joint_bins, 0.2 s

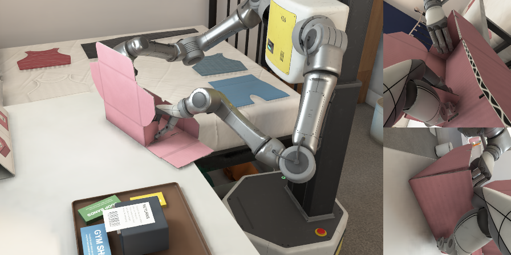R joints 41 29 -27 92 82 -69 -92, 701 -57 803, 54 37 -75, -50 86 7, 12, tips 16 35 134, 24 62 134, 6 65 134, -11 65 131. L joints 20 37 -35 126 20 -62 1, 600 149 803, 46 5 -88, -57 78 -26, 0, tips 18 -47 132, 25 -60 136, 8 -59 136, -11 -61 131. Torso joints 629. Base. Camera 779 1400 1578, -20 -84 -51, -97 23 1

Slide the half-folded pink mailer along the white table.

128 128 128 128 128 128 128 28 128 128 128 128 128 128 128 128 128 128 128 128 128 128 128 128 128 128 128 0 128 128 128 128 125 130 128 128 128 128 128 128 128 128 128 128
